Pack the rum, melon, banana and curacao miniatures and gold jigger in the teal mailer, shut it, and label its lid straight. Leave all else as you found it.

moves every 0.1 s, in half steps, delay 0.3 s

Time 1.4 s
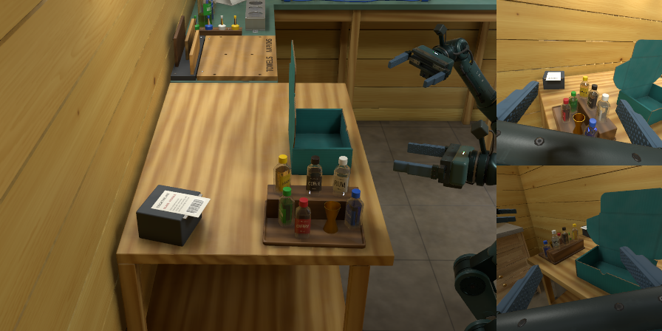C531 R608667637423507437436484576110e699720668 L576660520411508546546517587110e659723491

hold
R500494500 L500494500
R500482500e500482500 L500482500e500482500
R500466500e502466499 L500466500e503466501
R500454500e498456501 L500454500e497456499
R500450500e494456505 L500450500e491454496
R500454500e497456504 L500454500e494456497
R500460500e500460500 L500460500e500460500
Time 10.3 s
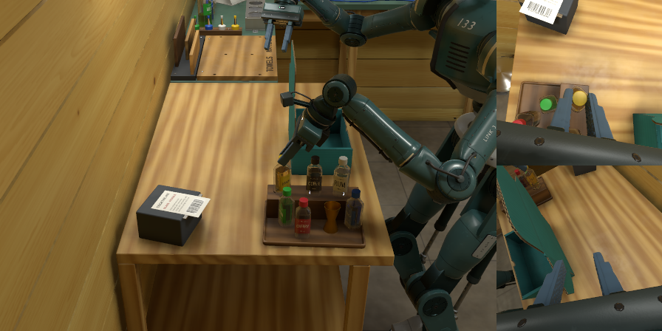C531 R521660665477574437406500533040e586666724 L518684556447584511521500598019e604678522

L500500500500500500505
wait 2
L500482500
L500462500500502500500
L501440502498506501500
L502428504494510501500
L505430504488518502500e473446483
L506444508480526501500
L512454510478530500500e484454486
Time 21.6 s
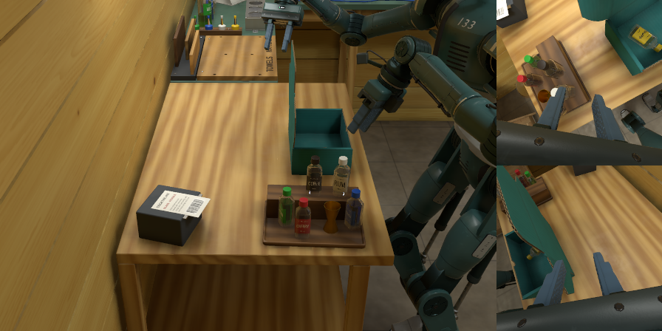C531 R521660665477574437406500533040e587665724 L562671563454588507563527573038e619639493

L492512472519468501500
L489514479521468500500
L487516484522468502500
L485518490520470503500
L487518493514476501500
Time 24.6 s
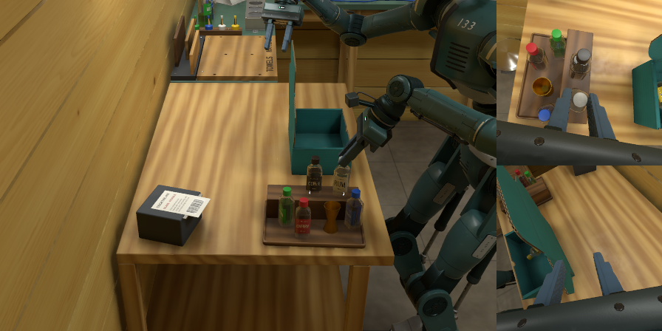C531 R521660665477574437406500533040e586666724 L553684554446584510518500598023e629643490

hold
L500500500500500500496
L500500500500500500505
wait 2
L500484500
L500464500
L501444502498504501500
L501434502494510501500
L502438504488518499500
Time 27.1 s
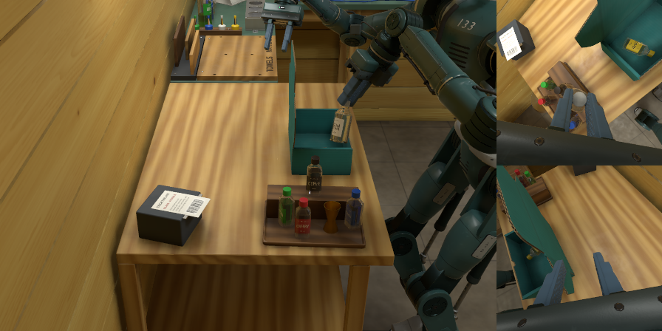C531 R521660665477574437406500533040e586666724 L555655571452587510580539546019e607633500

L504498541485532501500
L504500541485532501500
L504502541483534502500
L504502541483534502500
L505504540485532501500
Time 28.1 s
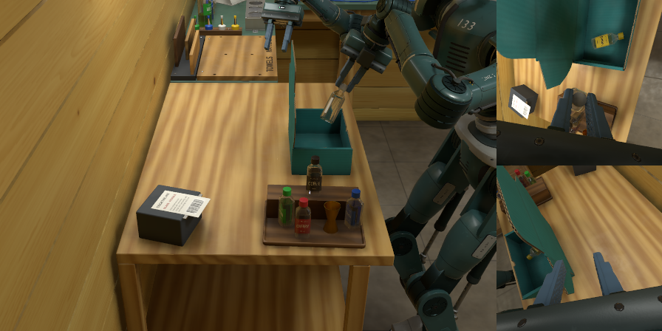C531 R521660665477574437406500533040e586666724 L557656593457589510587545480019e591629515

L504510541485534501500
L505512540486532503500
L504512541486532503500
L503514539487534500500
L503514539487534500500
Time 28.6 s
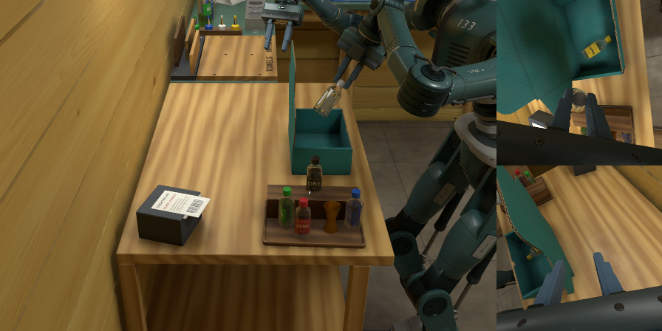C531 R521660665477574437406500533040e586666724 L558659605460591510573539444019e583627527

L502516538485534501500
L499516537486534503500
L497518538488534502500
L496520536488534502500
L495520534488534502500
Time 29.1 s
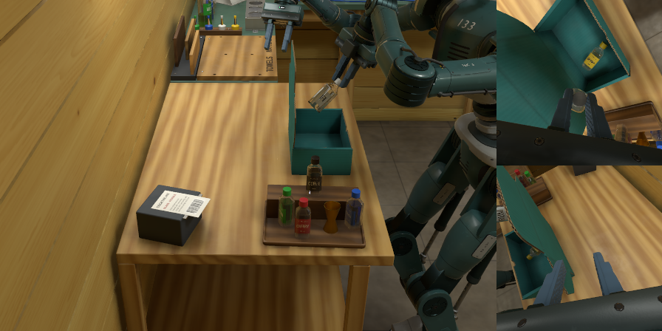C531 R521660665477574437406500533040e586666724 L558664616462592510550530419019e578627537

L496520531488534502500
L496520531488534502500
L494522528488534502500
L493522526488534502500
L494522523488534502500
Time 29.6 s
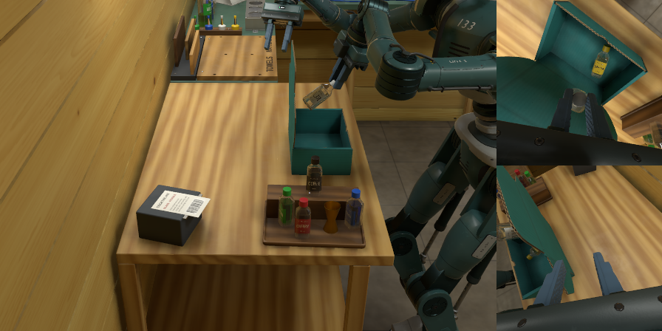C531 R521660665477574437406500533040e586666724 L556669625465593511521519404019e576628545

L494522519490532503500
L496516514492524502500
L497510508494514501500
L498504505498506501500
hold
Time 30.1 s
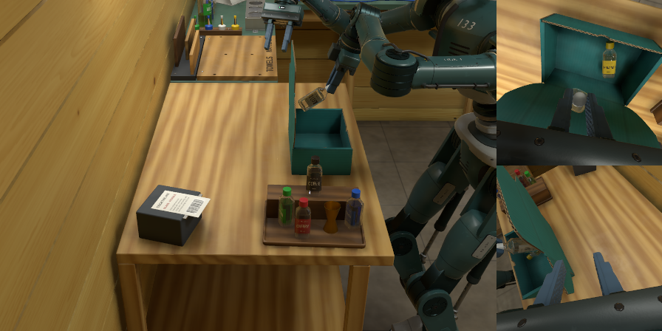C531 R521660665477574437406500533040e586666724 L555675631467594511491508401019e575629551

hold
L500502500498506501500
L501508502496512502500
L499518503493518504500
L498530505490524503500
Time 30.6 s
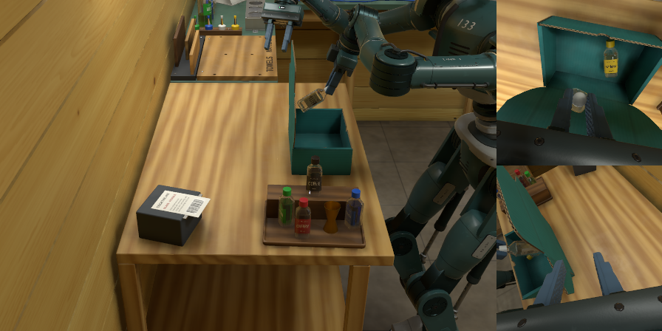C531 R521660665477574437406500533040e586666724 L555676632467594511488507401019e574629551

L498550505494520501500
L499568503496512502500
R500500500 L502580499498506501500
L504584498499502498500
L510576497498500492500
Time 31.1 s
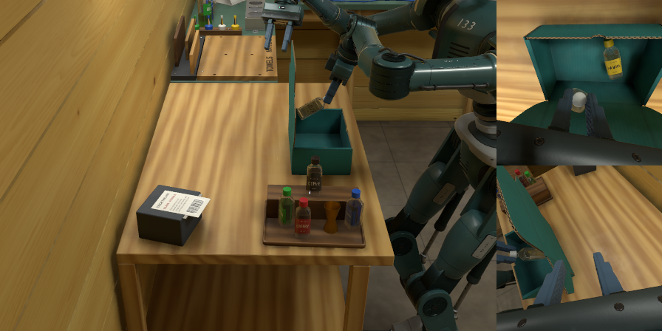C531 R521660665477574437406500533040e586666724 L554688633467594511470500405019e574634552

L516564496496500488500
L518556495495500487500
L517550493494500485500
L515544494495500482500
L513540495496500484500
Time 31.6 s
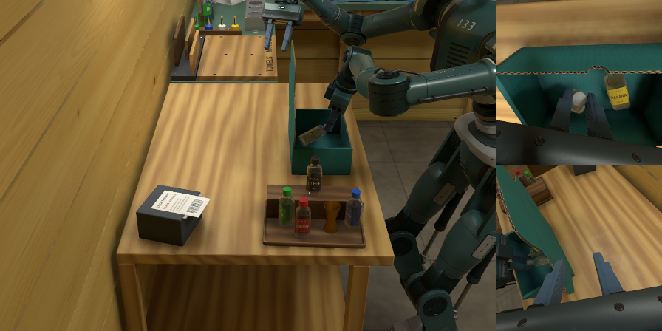C531 R521660665477574437406500533040e586666724 L557707632475596508469500405019e575644554

L510528497497500490500
L506516499497500495511
hold
L502504499
hold
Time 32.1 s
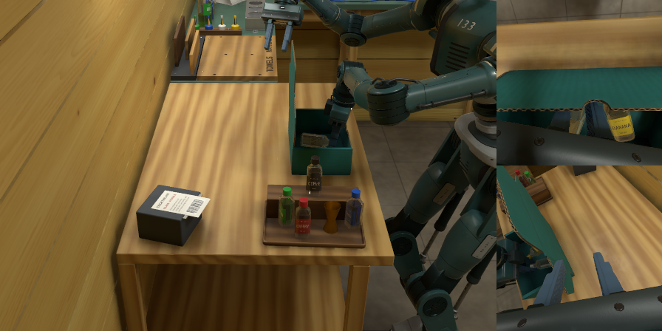C531 R521660665477574437406500533040e586666724 L560716631486599505469500405021e575648555

L500498500
L498486501
L495470503
L492448502501500502500
L490428503502498504508
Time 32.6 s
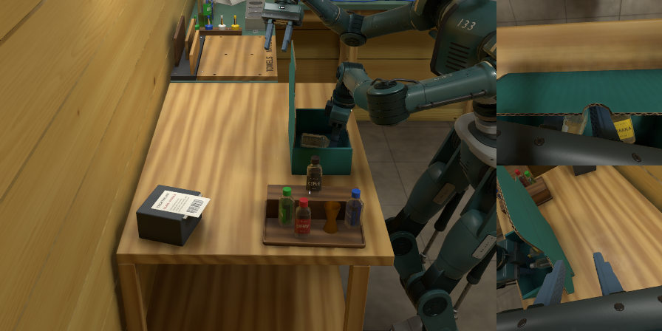C531 R521660665477574437406500533040e586666724 L560716631486599504469500405030e575648555

L489424501502492504500
L491434500502486504500
L494450497504480503500
L497466495505476502500
L498480496504480503500
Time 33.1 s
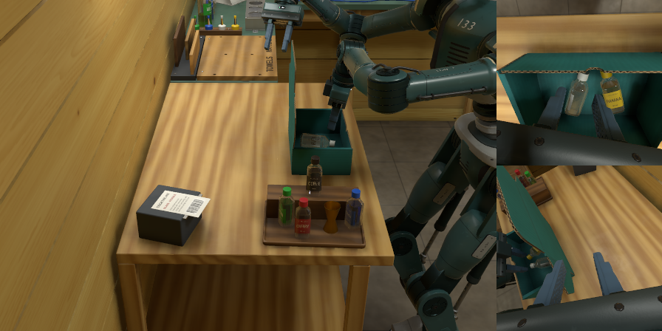C531 R521660665477574437406500533040e586666724 L558698631483598505475501403038e574639554

L499488498501486502500
hold
L499500498500498500500
L499500498
L500500500
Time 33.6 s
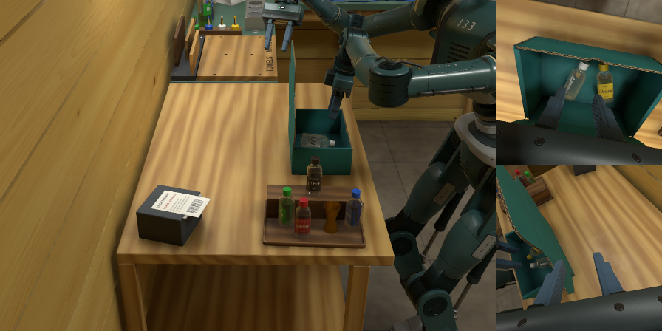C531 R521660665477574437406500533040e586666724 L557693631481598505490503401038e574637553

hold
L501496497502496499500
L501492493503488501500
L500488487504478503500
L499482480505470502500
L500480475507466501500
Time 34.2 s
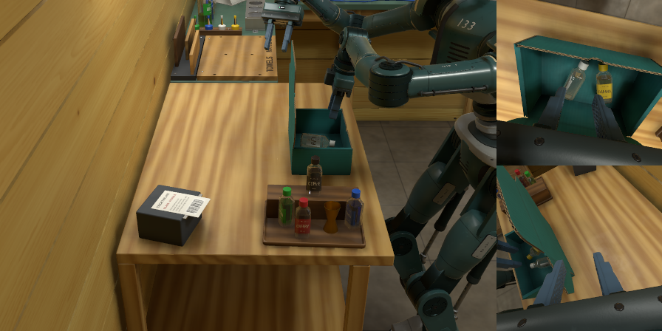C531 R521660665477574437406500533040e586666724 L558692630480598505495504400038e574636552

L501480472507464501500
L500482470508464503500
L501484468508464503500
L501486463508464503500
L502488461508464503500
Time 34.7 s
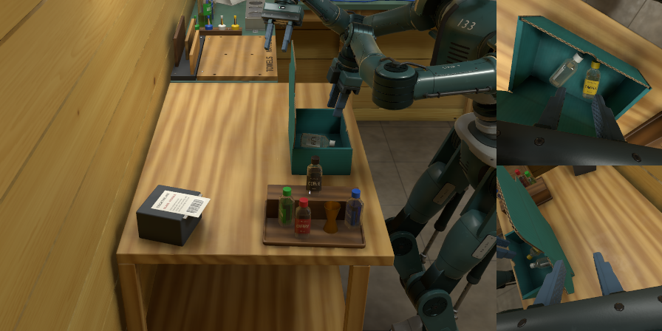C531 R521660665477574437406500533040e586666724 L558687623476597505526511404038e575635546

L502488461510464502500
L502488461510464502500
L502490461509464500500
L503492458509464500500
L502492456508464503500
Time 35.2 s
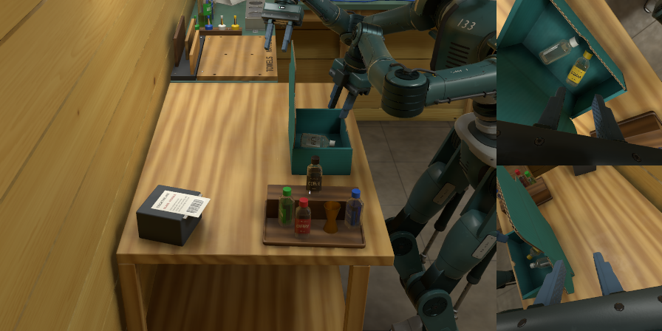C531 R521660665477574437406500533040e586666724 L558683613472596505557520420038e579634535

L502492456509464504500
L502494456510464502500
L502494456512466501500
L502494456511466503500
L503496453511464503500
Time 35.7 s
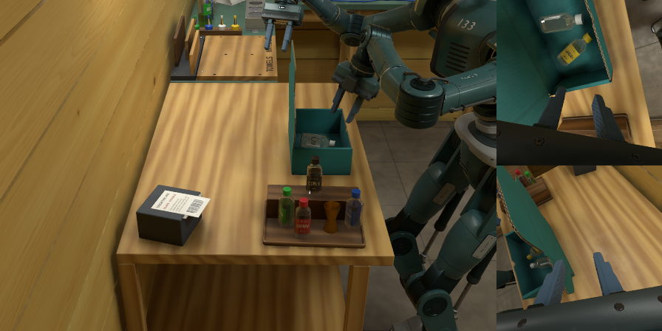C531 R521660665477574437406500533040e586666724 L559681602469595504578528443038e583635527

L503498453512464501500
L503498453512464501500
L502498452513466502500
L500498453513466502500
L500498453513464502500
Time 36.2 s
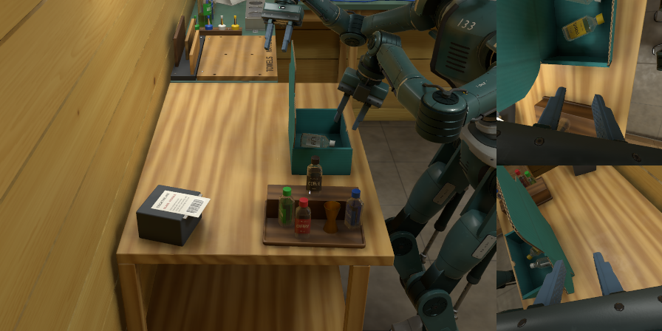C531 R521660665477574437406500533040e586666724 L560680588466594504592534480038e592637513

L503500453513464502500
L503502453513466502500
L502502452513466502500
L502502452514466501500
L503502453514466501500
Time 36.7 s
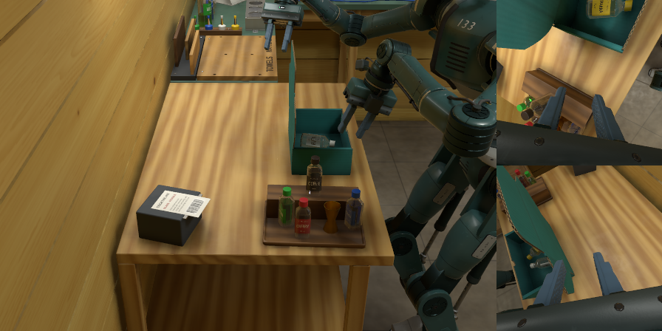C531 R521660665477574437406500533040e586666724 L561679575462592503591537515038e604639502

L504504455514466501500
L504504455513466502500
L504506455514466501500
L505506459515466503500
L506506461515466503500
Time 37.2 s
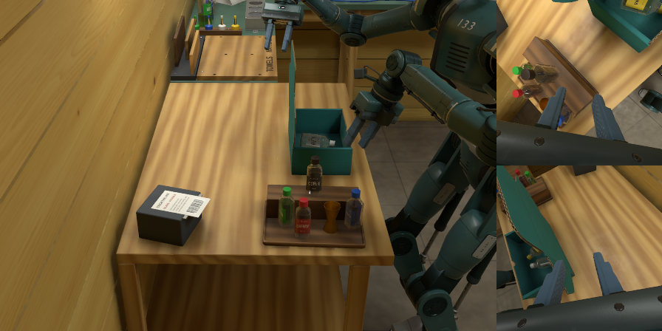C531 R521660665477574437406500533040e586666724 L561680564459591503582535546038e615640496

L506508461515466503500
L506508461515466503500
L508510464515468503500
L507510469517468502500
L505510470518466504500
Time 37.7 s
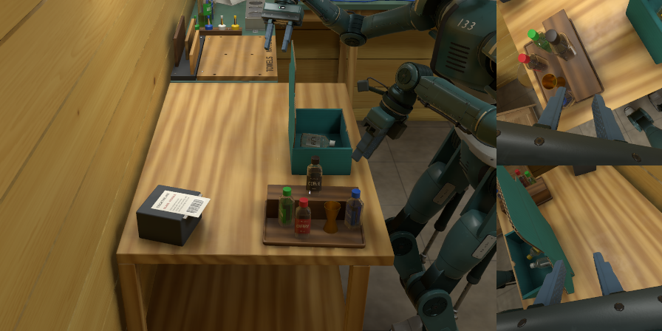C531 R521660665477574437406500533040e586666724 L563682552456590502561528574038e628640490

L504512473516466505500
L503514476516468505500
L500516479516468505500
L498516483516468505500
L496518488516470505500
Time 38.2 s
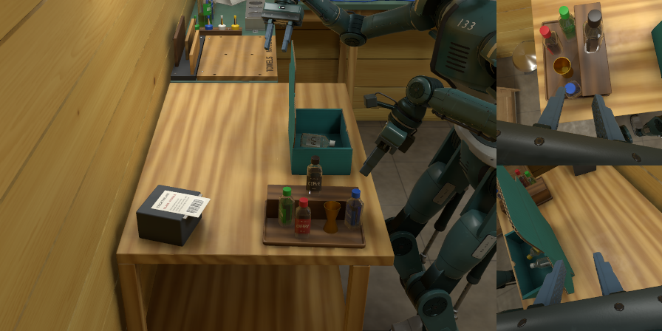C531 R521660665477574437406500533040e586666724 L565685543451587502530515594038e642638487

L493518490516472505500
L493514495512478505500
L495508496506486503500
L499504498504494503500
L500500500
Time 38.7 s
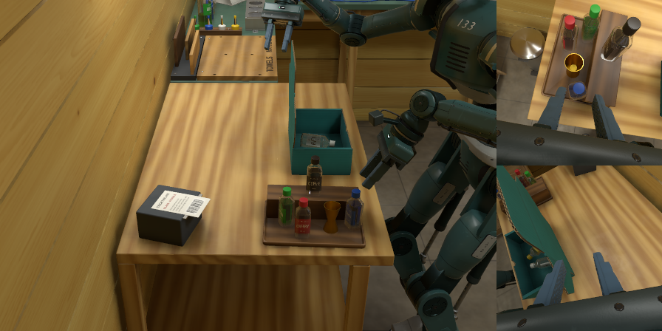C531 R521660665477574437406500533040e586666724 L563690540447585501505502600038e645638487

hold
hold
L496508500
L491518500
L485528501
L483532502
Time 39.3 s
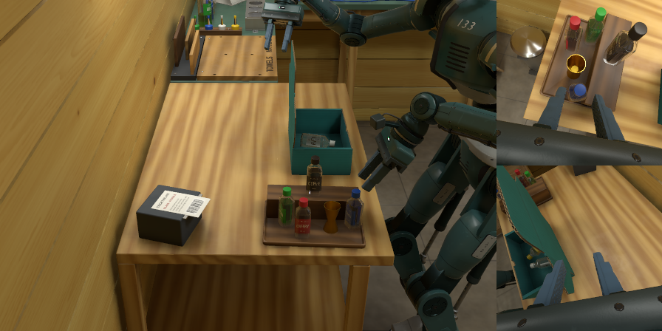C531 R521660665477574437406500533040e586666724 L563690540445584500500500600038e645638487

L485526501
L491516500
L495508498
hold
hold
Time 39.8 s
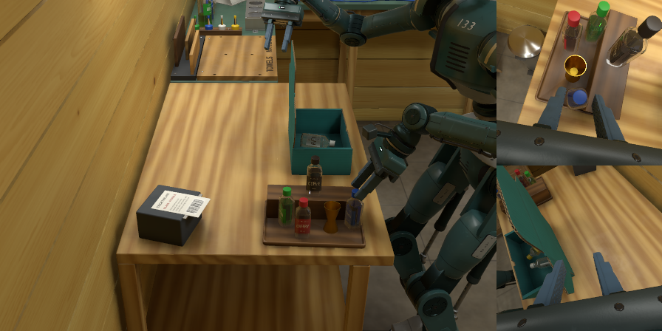C531 R521660665477574437406500533040e586666724 L559697540445584500500500600038e641641487

L501500502500500500496
hold
L500500500500500500496
hold
L500498500500500500496
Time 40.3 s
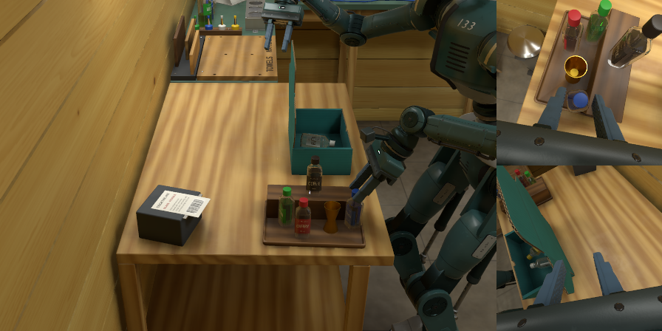C531 R521660665477574437406500533040e586666724 L559698540445584500500500600034e641642487

hold
L500500500500500500496
hold
L500500500500500500496
L500500500
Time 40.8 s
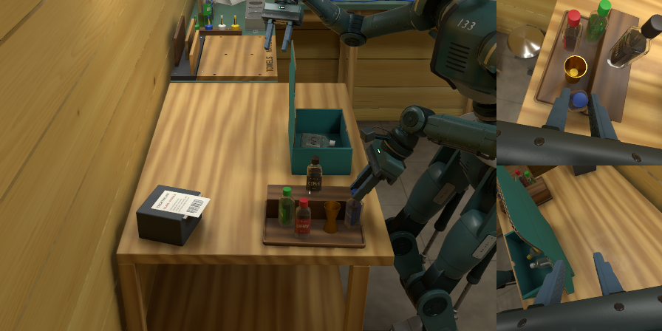C531 R521660665477574437406500533040e586666724 L559698540445584500500500600023e641642487

L500500500500500500496
hold
L500500500500500500496
L500500500500500500505
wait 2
L500484500
L500464500
L500444500497504499500
L499432503495510498500
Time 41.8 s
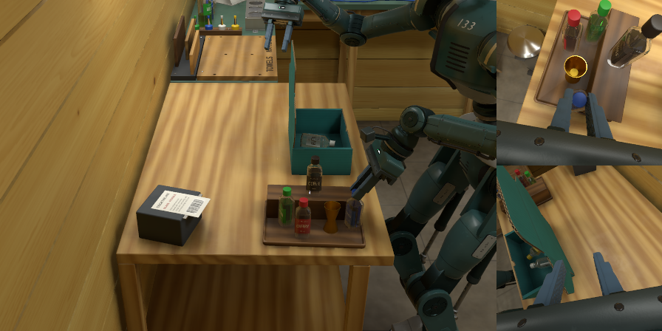C531 R521660665477574437406500533040e586666724 L559698540445584500500500600019e641641487

L500434504488518499500
L499444507481526499500e485486501
L499454512480530497500e480486501
L499460514480530497500
L499466519480530497500
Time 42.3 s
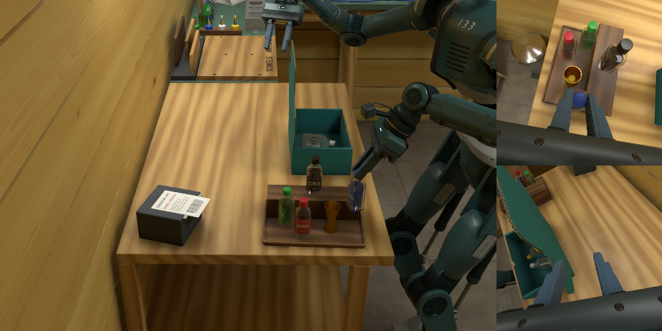C531 R521660665477574437406500533040e586666724 L559682541446584500511507599019e640638487

L499468523480532497500
L498472526480532497500
L499474528481530499500
L498478530481530499500
L497480533480532497500
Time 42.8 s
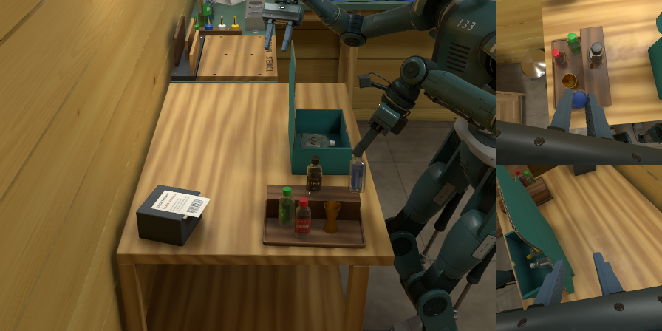C531 R521660665477574437406500533040e586666724 L559672546449586499540524589019e632636489

L497484533480532497500
L498486535480532497500
L499488537482532496500
L497488538482532496500
L498490539483532498500
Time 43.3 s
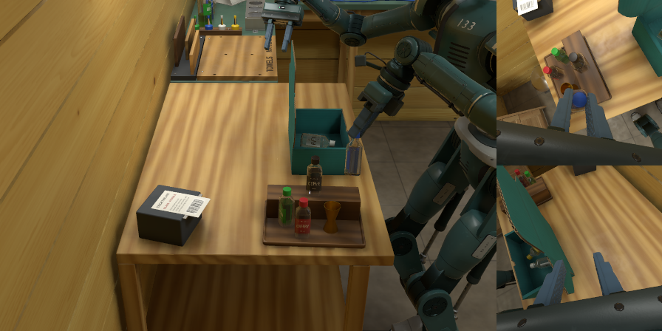C531 R521660665477574437406500533040e586666724 L558666554451587498564538567019e620635493

L496492540483532498500
L498494539482532496500
L496494540482532496500
L497496542482532496500
L497498542483532498500
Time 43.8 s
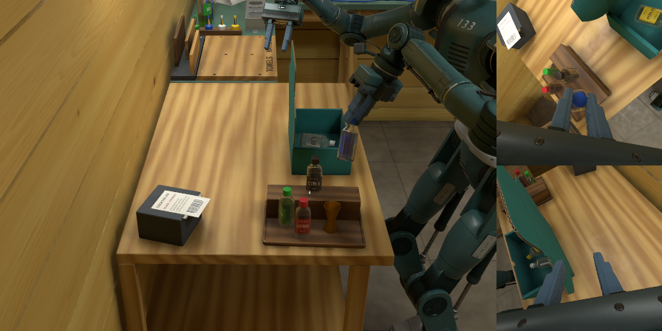C531 R521660665477574437406500533040e586666724 L557664565454589497582544537019e608633499

L499500541483534498500
L499500541484534495500e467486531
L496502540484532495500e468484533
L496504540485532497500
L499506541485534497500
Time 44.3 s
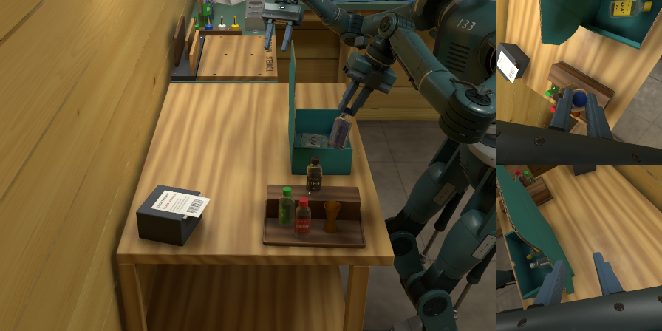C531 R521660665477574437406500533040e586666724 L556663576456590497590544502019e597630508

L499506541485534497500
L498508539484532495500
L497508538484532495500
L497510538485534497500
L497512538485534497500
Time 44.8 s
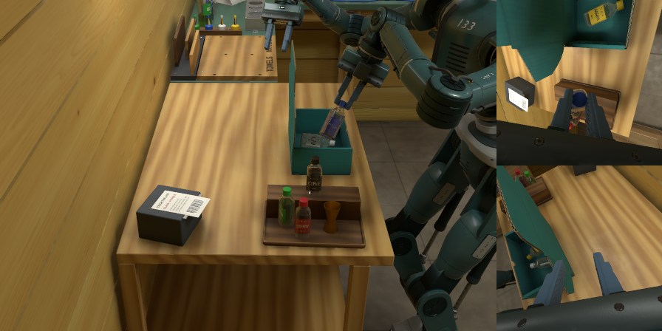C531 R521660665477574437406500533040e586666724 L556665587459591496587539470019e590629516

L496514536485534497500
L496514536486534496500
L497516533486532496500
L499516532486534496500
L498518530486534496500
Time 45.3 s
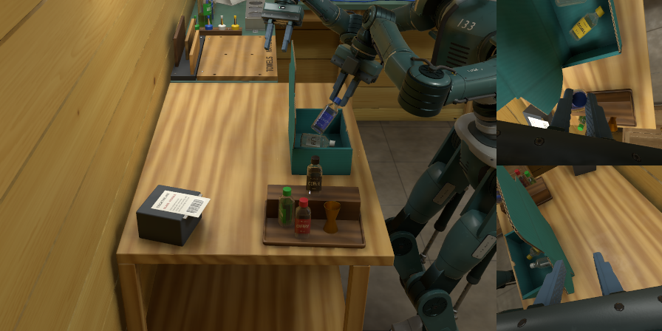C531 R521660665477574437406500533040e586666724 L554668598462592495572527436019e583628528

L498520526485534497500
L498522522485534497500
L499524519486534496500
L499526514486532496500
L498524510486530496500
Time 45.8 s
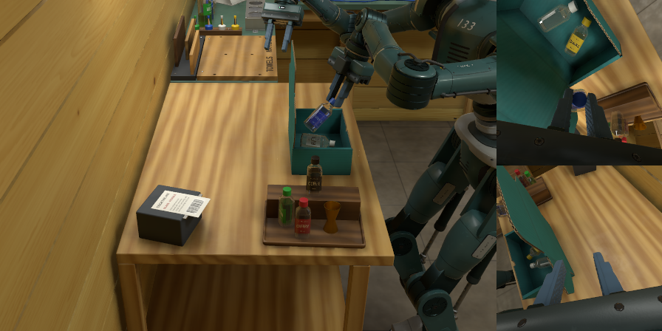C531 R521660665477574437406500533040e586666724 L554674606464593494548513414019e579628535

L499518507491524496500
L500514504495516498500
L501506502497508499500
hold
hold
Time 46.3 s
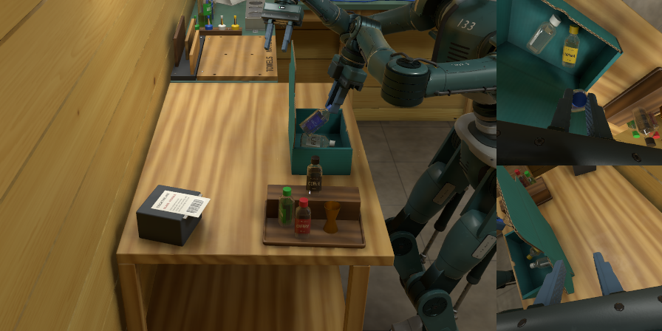C531 R521660665477574437406500533040e586666724 L553680609467594493524501403019e578629538

hold
L499510498
L500526500
L500550500
L501568502
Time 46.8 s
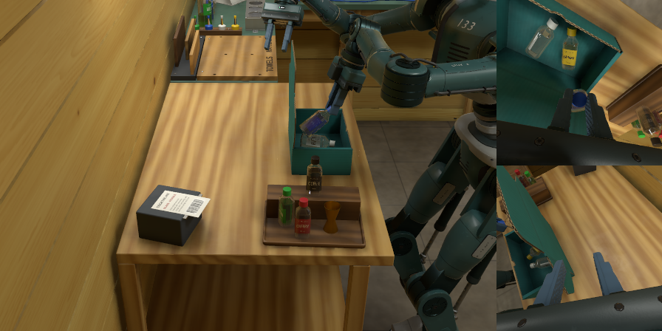C531 R521660665477574437406500533040e586666724 L553680609467594493522500402019e578629538

L501576502500500500500
L504576503501500497500
L511568503503500492500
L518558504502500487500
L518550504503500485500
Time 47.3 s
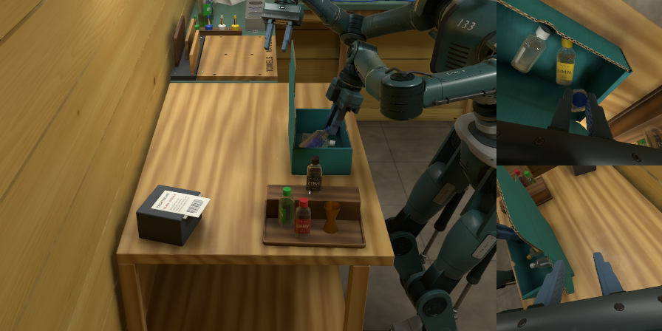C531 R521660665477574437406500533040e586666724 L553697609467594493522500402019e577637539

L515546503503500485500
L515540503503500485500
L513534502504500486500
L508524503503500489500
L504516500501500493511
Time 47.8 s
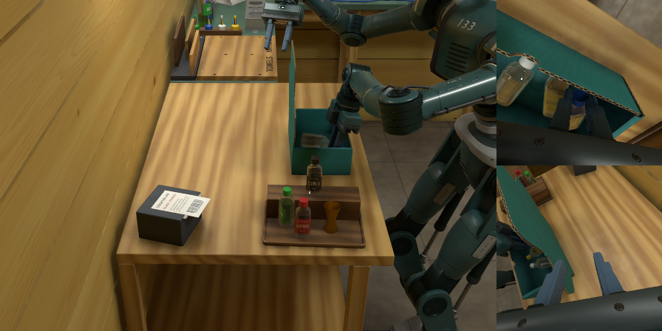C531 R521660665477574437406500533040e586666724 L558713610481598496522500402019e578647540

L503508501
hold
hold
hold
hold
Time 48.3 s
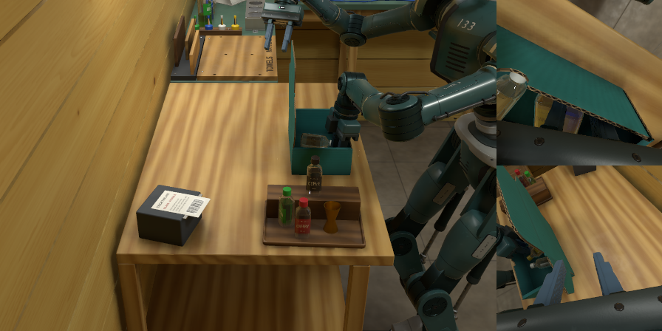C531 R521660665477574437406500533040e586666724 L559717611486599497522500402030e579650540

L497486499
L495468498
L490442498499500503500
L487420498498500505508
L488418495501492506500
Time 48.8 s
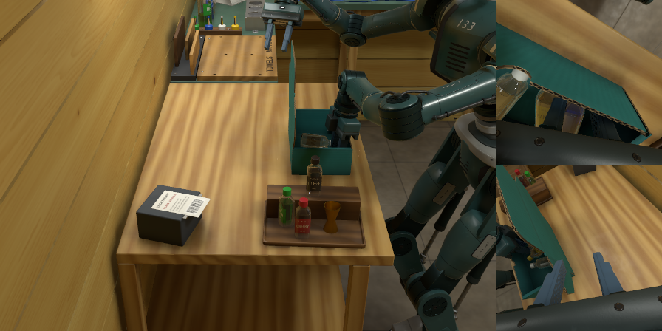C531 R521660665477574437406500533040e586666724 L559714611486599497522500402030e579648539

L489428492505484504500
L491444487507476505500
L492456484510468506500
L491464478512464505500
L489468470511464503500
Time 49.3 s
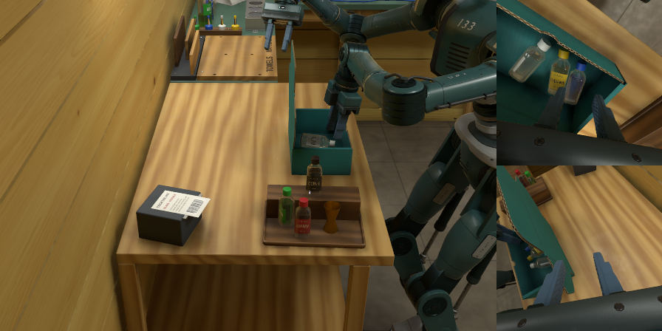C531 R521660665477574437406500533040e586666724 L556694609481598498532504405038e579638536

L487470462511466503500
L485472458512466505500
L484474457512466505500
L482476453513466502500
L483478450513466502500
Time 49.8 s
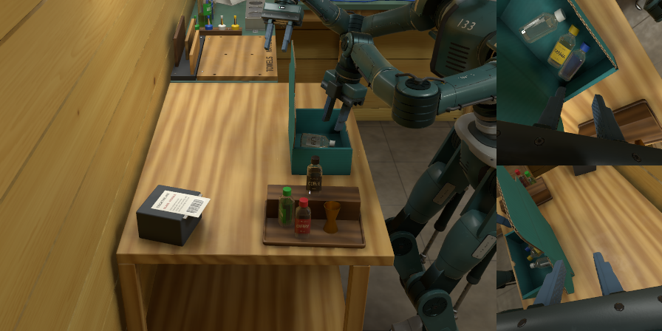C531 R521660665477574437406500533040e586666724 L553686601477597501559515420038e582636529

L483480450514466504500
L483482450514466504500
L482484448513466502500
L482484448514466501500
L482486448514466501500
